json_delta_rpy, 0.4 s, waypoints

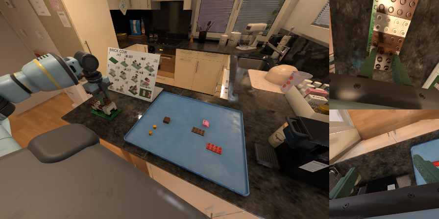R 289 -286 1168, 0 0 -100, 0 100 0, 110. L 400 559 1012, 0 0 -100, 100 8 0, 30. Base. Head 30 43. Camera 150 41 1386, 64 36 -68, 49 -87 0

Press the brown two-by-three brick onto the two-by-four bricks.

{"right": {"position": {"x": 0.0, "y": 0.1, "z": -0.1}}, "left": {"position": {"x": 1.0, "y": 0.7, "z": -11.2}, "rotation": {"roll": 0.0, "pitch": 0.0, "yaw": 0.3}, "grip": 0.18}, "base": {"forward": -0.1, "left": 0.0, "turn_left": 0.0}}
